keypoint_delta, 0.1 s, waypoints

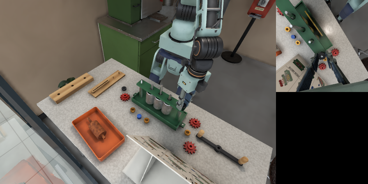R 215 520 399, 0 100 0, 87 1 50, 29. Base. Camera 671, 2 75 67, 100 -2 0

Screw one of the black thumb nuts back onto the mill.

R499501501503500522498499474 B499500500
